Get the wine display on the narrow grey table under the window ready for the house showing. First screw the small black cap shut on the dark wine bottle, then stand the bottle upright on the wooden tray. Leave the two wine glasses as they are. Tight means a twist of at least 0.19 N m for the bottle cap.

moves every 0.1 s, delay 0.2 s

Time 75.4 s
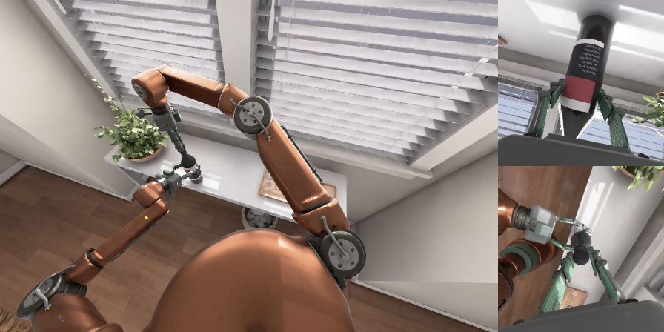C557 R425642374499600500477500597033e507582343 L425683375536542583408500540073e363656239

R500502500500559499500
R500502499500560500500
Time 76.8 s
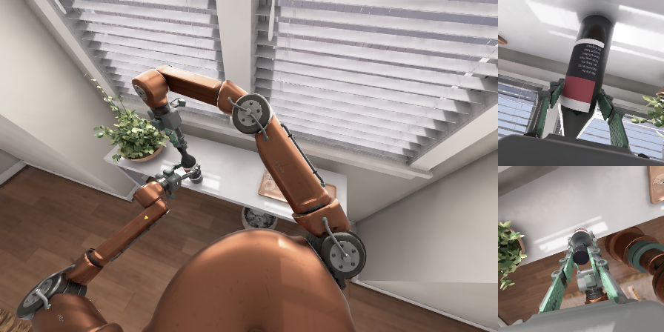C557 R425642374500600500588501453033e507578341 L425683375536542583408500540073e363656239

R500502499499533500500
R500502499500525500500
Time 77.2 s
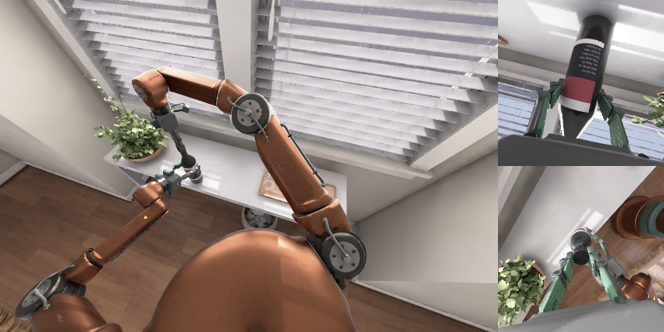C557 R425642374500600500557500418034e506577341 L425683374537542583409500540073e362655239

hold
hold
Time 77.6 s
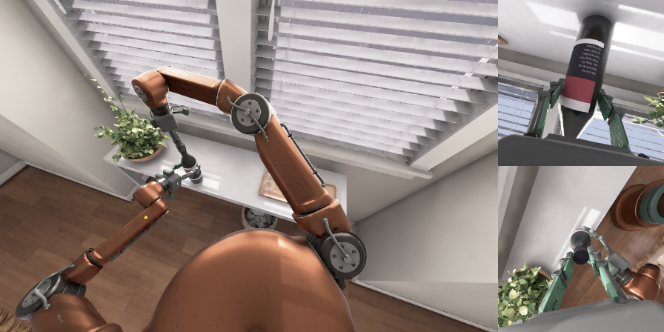C557 R425642374500600500547500412034e506577341 L425683374537542583409500540073e363655239

R501502500500514500500
R501502500500523500500
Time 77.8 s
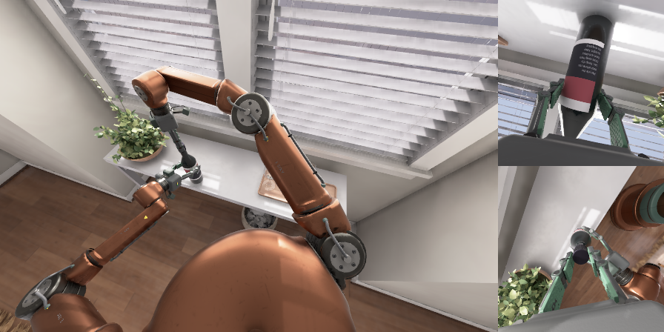C557 R425642374499600500546500411034e506577341 L425683374537542583408500540073e363655239

R500501500500527500500
R500501500500525500500
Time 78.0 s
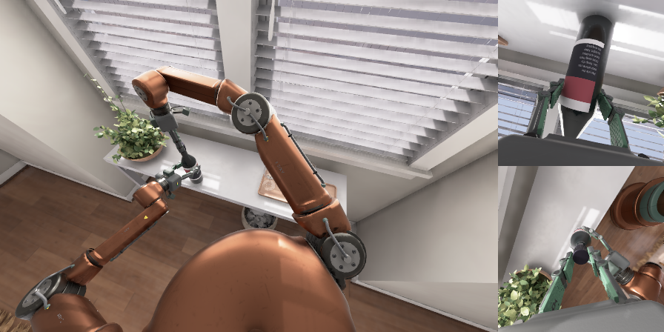C557 R425642374499600500543500410034e507577341 L426683374536542583408500540073e363655239

hold
R501501500500509500500
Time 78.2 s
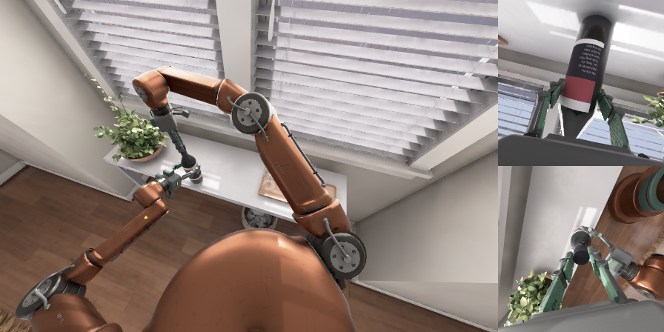C557 R425642374499600500529500404034e507577341 L425683374536542583408500540073e363655239

hold
hold
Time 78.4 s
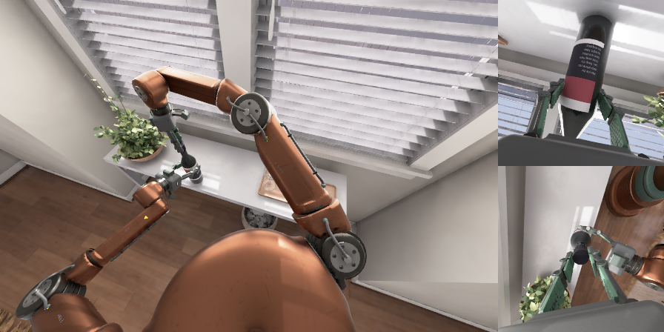C557 R425642374499600500519500402034e506577340 L426683374537542583408500540073e363655239

hold
L500497499500500500500
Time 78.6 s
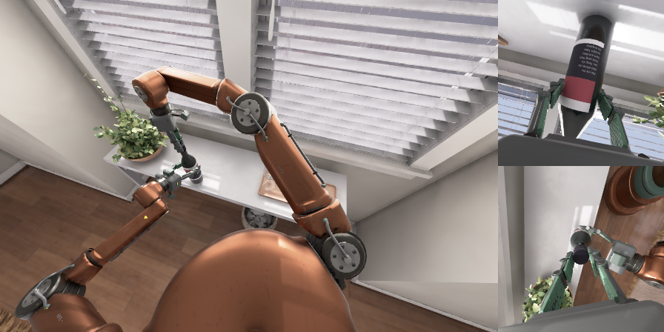C557 R425642374499600500517500401033e506576340 L426683374537542583409500541073e362655239

hold
hold
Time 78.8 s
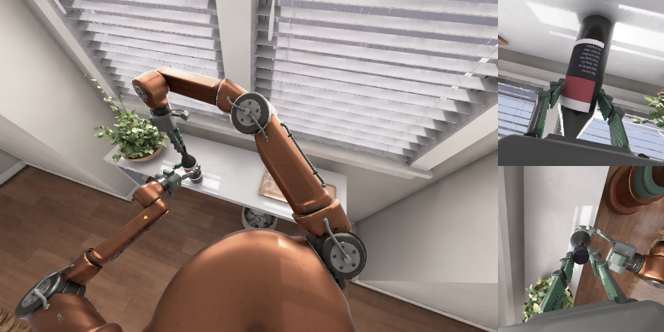C557 R425642374499600500516500401033e507576340 L426683374537542583409500541073e362655239

hold
hold
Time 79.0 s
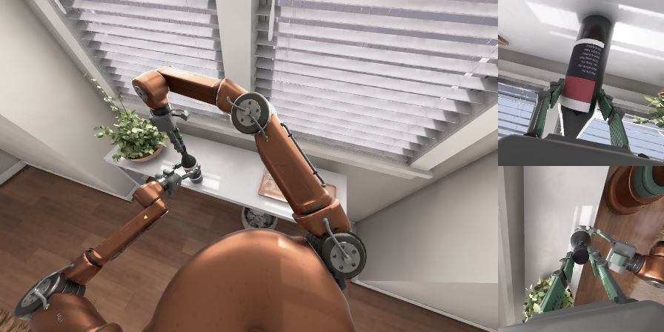C557 R425642374499600500516500401033e507576340 L426683374537542583409500541073e362655239

L500497499500500500500
hold
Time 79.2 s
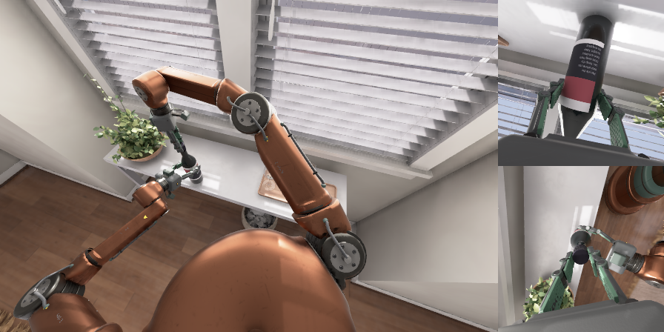C557 R425642374499600500516500401033e507576340 L426683374537542583409500541073e362654239

hold
hold
L500499499500500500539
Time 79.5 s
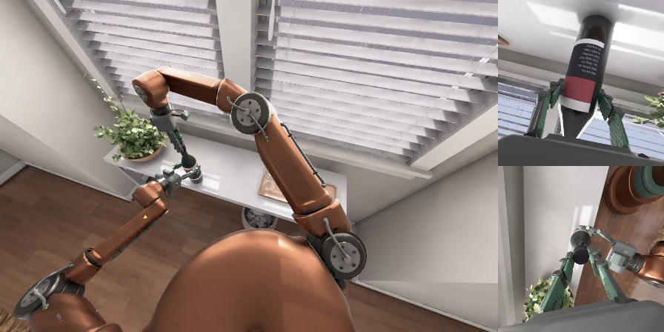C557 R425642374499600500516500401033e507576340 L426683374537542583409500541073e362654239

hold
hold
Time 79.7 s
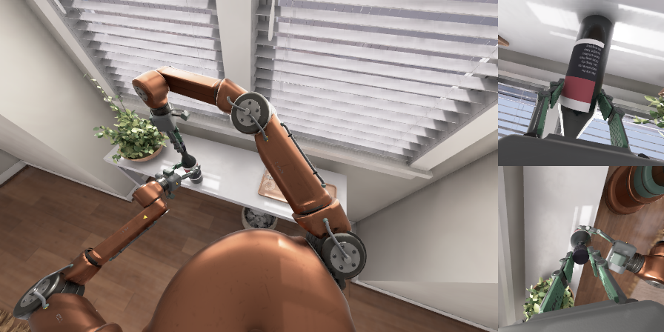C557 R425642374499600500515500401033e507576340 L426683374537542583409500541073e362654239

hold
hold
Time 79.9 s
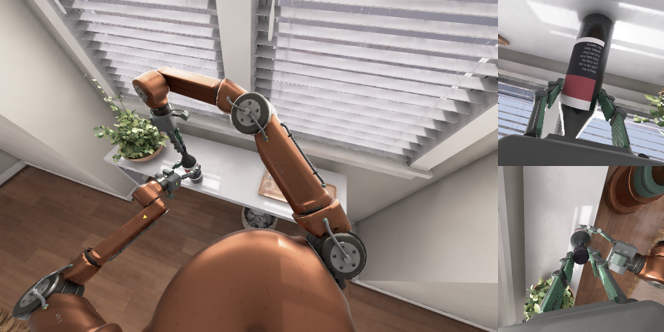C557 R425642374499600500515500401033e506576341 L425683375537542583409500541084e362654240

hold
hold
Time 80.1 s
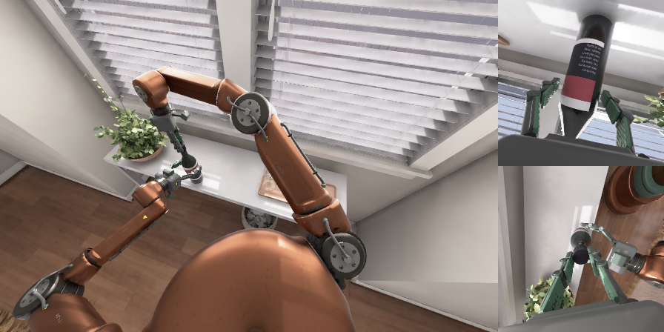C557 R425642374499600500515500401033e507576340 L425683374537542583409500541101e362654239

hold
R500498500 L499499497500499500500
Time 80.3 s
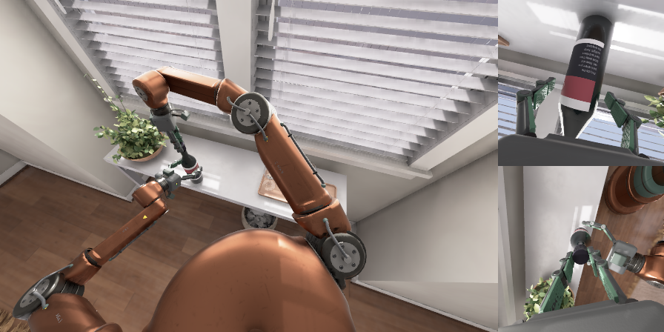C557 R425642374499600500515500401033e506576341 L425683374537542583409500541112e362654240

R500492500 L496496490500498500500
R501486499 L491491479
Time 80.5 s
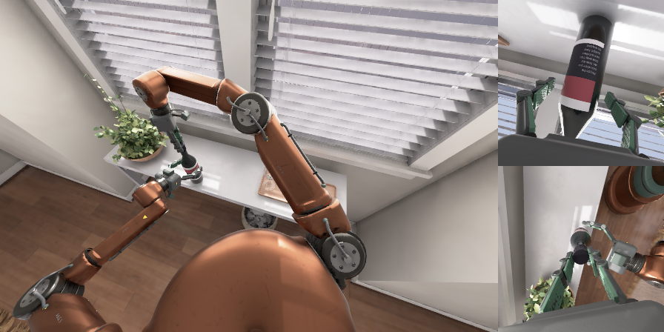C557 R425642374499600500515500401033e506576341 L425683374537542583409500541112e362654240

R501479499 L486484467
R502473498 L482478457
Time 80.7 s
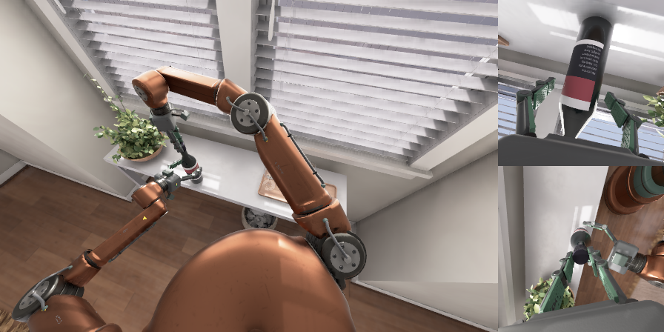C557 R425642374500600500515500401033e506577340 L425683373536542583408500540112e362654238

R504473496 L480474450
R511474494 L479474448
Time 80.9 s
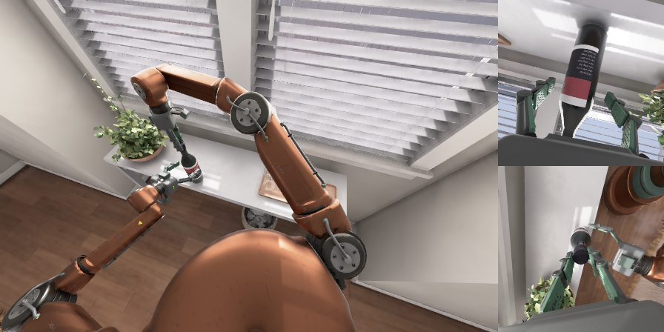C557 R426640374500600500515500401033e506576339 L422680367536543583408500539112e360653234

R521478491 L480475450
R534483485500500499500 L483478455
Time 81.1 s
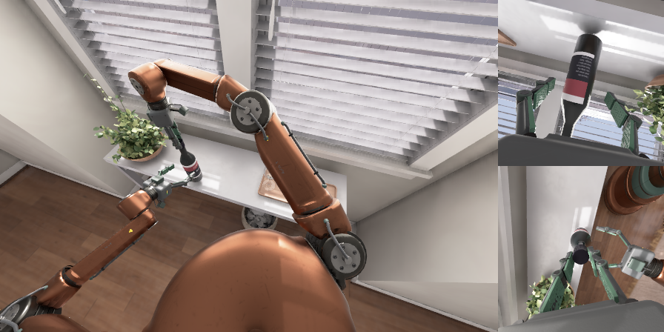C557 R426636374500600500515500401033e507574339 L419676359535542583408500539112e357649226

R548488479 L487481464
R559492474 L491487474
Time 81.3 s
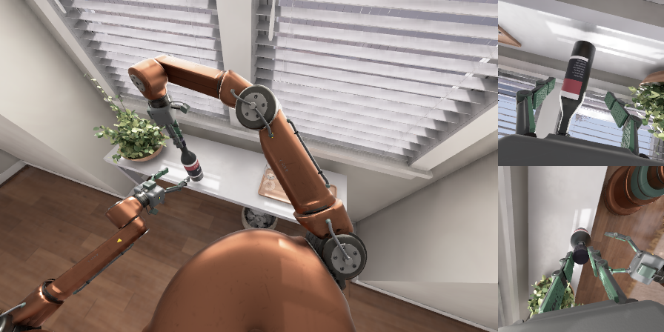C557 R429633372499600500515501401033e510571339 L416672351535542583408500539112e354644218

R565494472
R568495470
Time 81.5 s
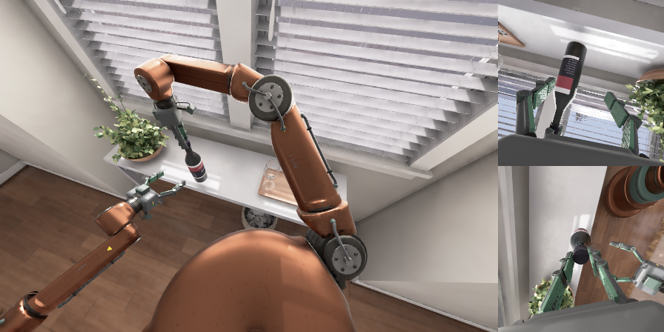C557 R437632369500600501515501401033e517566341 L413669346535542583408500539112e353638211

R568495470 L500499498
R568495470
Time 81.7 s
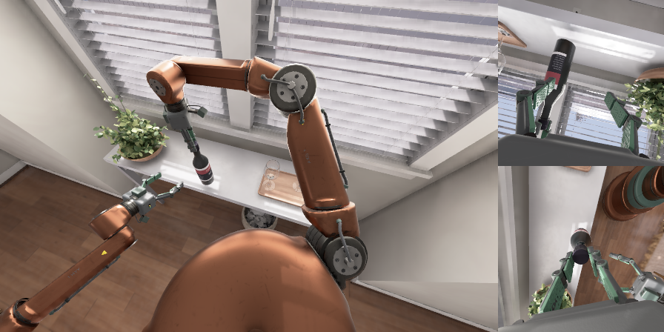C557 R447632365500600501515501401033e529561342 L412668343536542583408500539112e352635207

R568495470e568486493
R569496470e567490490
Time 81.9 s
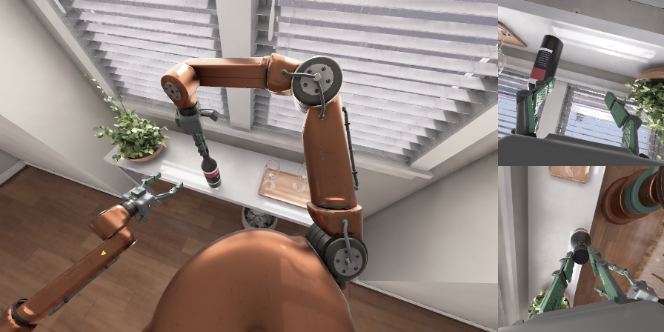C557 R458632360499600501515501401033e541558342 L412668343536542583408500540112e352635207

R569496470e567493487
R568496470e567498486
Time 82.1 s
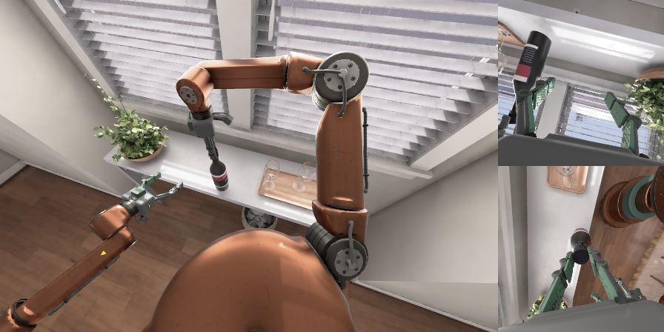C557 R469632355499600501515501401033e552556342 L412668343536542583408500540112e352635207

R568495470e567502484
R568496470e567506481
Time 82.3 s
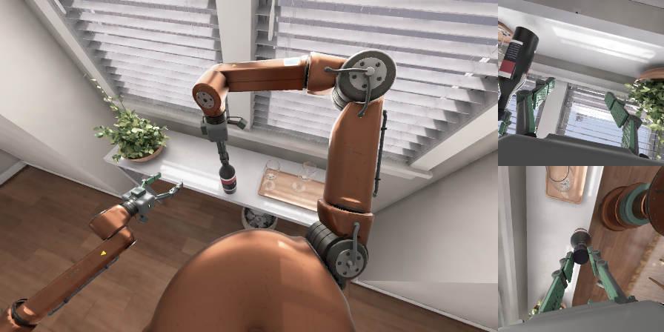C557 R483631349499600501515501401033e569554338 L412668343536542583408500540112e352635207

R568496470e567510479
R568496471e567515476
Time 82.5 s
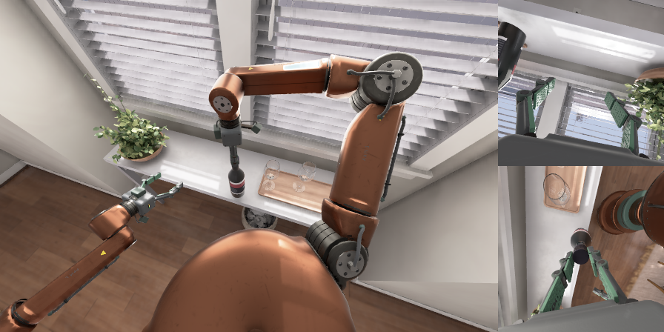C557 R491631346499600501515501401033e574555337 L412668343536542583408500540112e352635207

R569496474e567521474
R570496477e567527471
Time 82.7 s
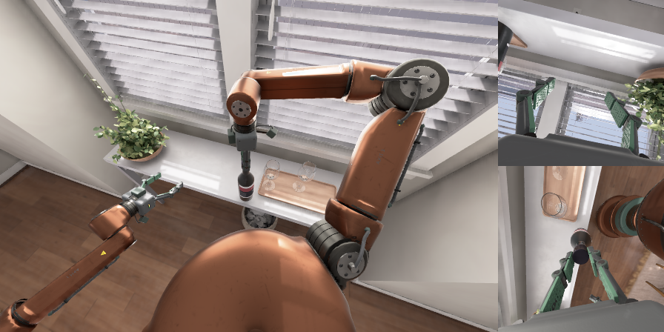C557 R502631341499600501515501401033e586556334 L412668343536542583408500540112e352635207

R571496481e567535469
R572496484e565541466
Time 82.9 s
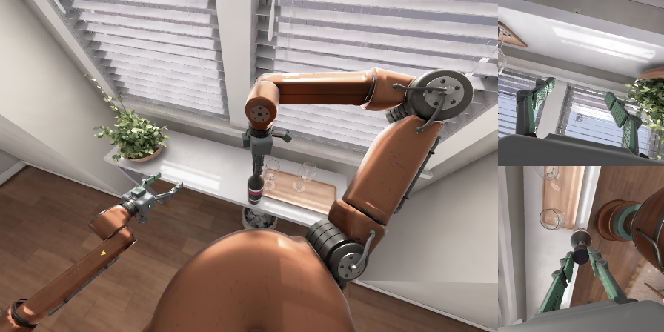C557 R513631337499600501515501401033e597559330 L412668343536542583408500540112e352635207

R573496488e562548464
R573496491
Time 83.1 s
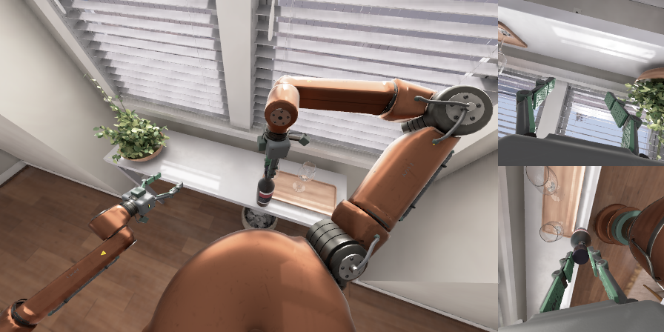C557 R524631334499600501515501401033e608564325 L412668343536542583408500540112e352635207

R574496494
R574496496499500498500
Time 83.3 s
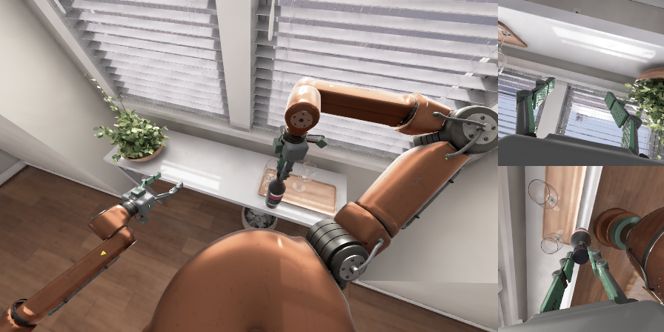C557 R535631332499600501515501401033e619572319 L412668343536542583408500540112e352635207

R574497497
R574497499
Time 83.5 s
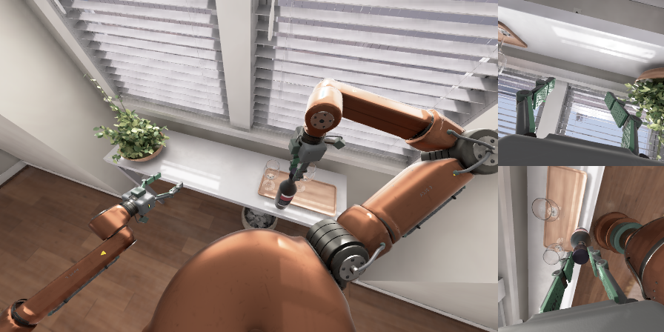C557 R547631331499600501515501401033e628581312 L412668343536542583408500540112e352635207

R573497503e527542451
R572496508e521529450
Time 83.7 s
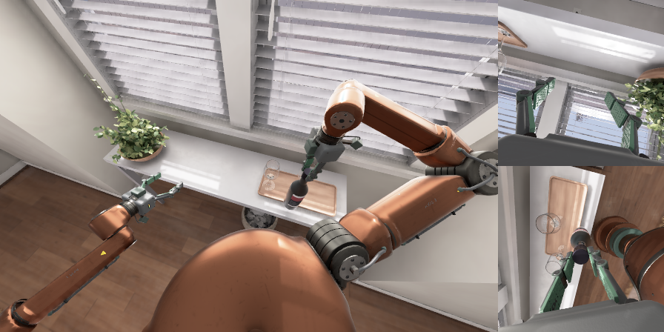C557 R559631331499600500515500401033e635591305 L412668343536542583408500540112e352635207

R570496515e516513450
R565495521e511499456
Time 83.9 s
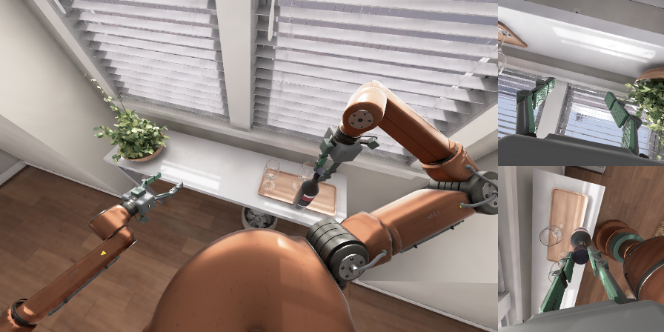C557 R570631331499600500515500401033e640600297 L412668343536542583408500540112e352635207

R556495528e506489468
R546497530e502481478
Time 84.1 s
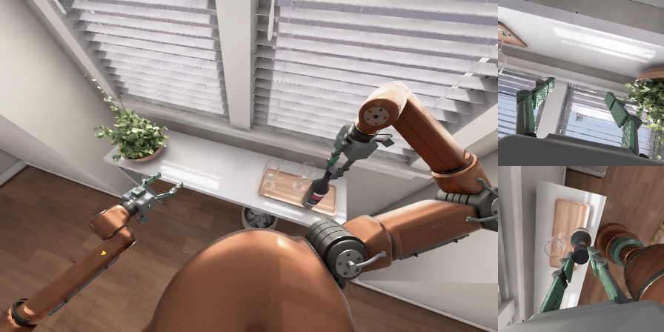C557 R581631334499600500515500401033e643603288 L412668343536542583408500540112e351635207

R534503527e501482484
R523509520e499482488
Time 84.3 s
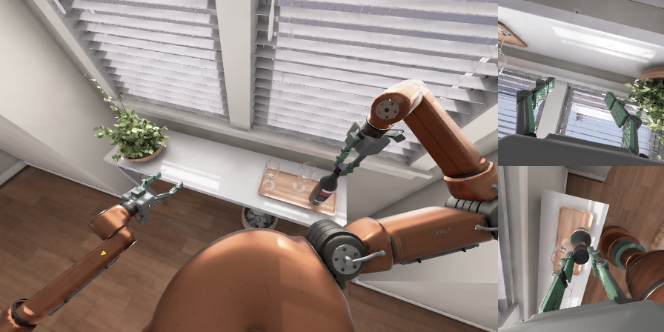C557 R590631338499600499515499401033e644602282 L412668343536542583408500540112e351635207

R512514511e500486487
R505514505e500488488
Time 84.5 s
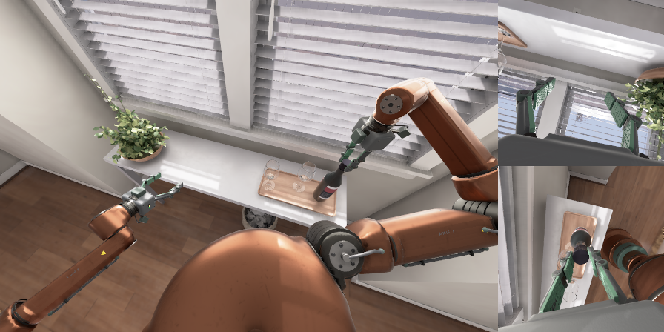C557 R596632342500600500515500401033e644599279 L412668343536542583408500540112e351635207

R501509502
hold
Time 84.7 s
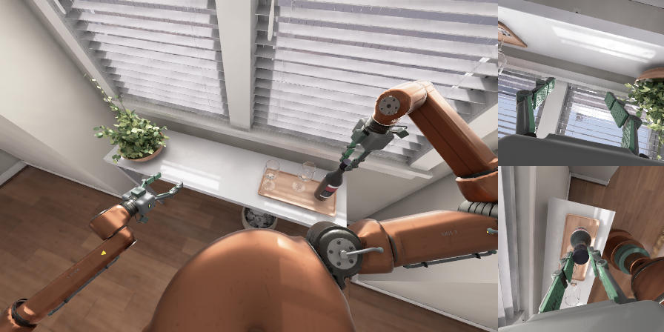C557 R598635344500600500515500401033e644597277 L412668343536542583408500540112e351635207

R500498500
hold
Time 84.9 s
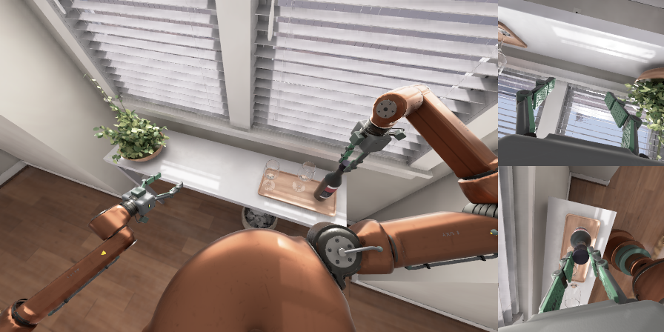C557 R598637345501600500515500401033e644595275 L412668343536543583408500540112e352635207

hold
hold
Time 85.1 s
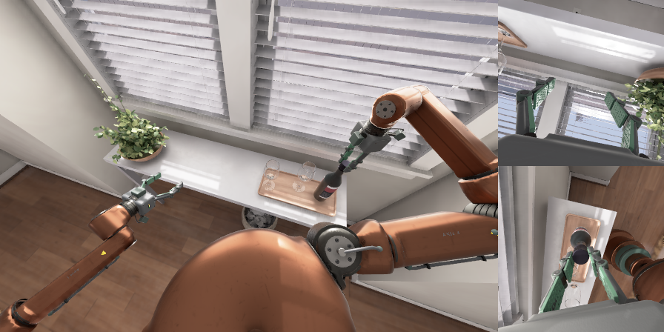C557 R598638345500600500515500401033e644595275 L412668343536543583408500540112e352635207

hold
R499496499 L499499498
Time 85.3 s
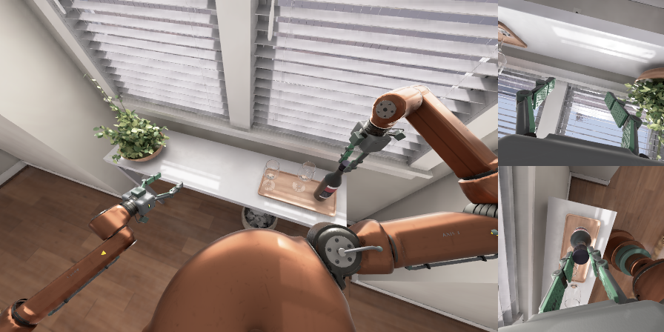C557 R598638345500600500515500401033e644595275 L412668343536542583408500540112e352635207

R498496499
hold
